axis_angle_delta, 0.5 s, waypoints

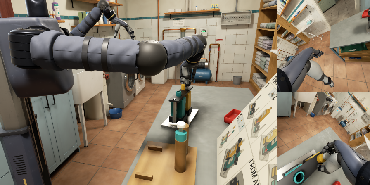R 625 -31 153, 0 0 -100, 21 98 0, 47, tips 15 16 125, 21 78 125, 4 78 125, -13 79 122, -27 81 110. L 418 447 346, 0 0 -100, -100 0 0, 96, tips 15 12 123, 21 -106 124, 4 -106 125, -13 -107 122, -28 -104 102. Base. Camera 250 -839 425, 18 93 -32, 98 -21 -5

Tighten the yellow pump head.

right position: 0.0 -0.1 0.0; rotation: 0.00 -0.01 1.00 1.5; gripper: 2.9; thumb: 0.0 1.3 0.0; index: 0.0 -1.2 0.0; middle: 0.0 -1.2 0.0; ring: 0.0 -1.2 0.0; little: 0.0 -1.0 0.0
left position: 0.0 0.0 0.0
base: 0.0 0.0 0.0
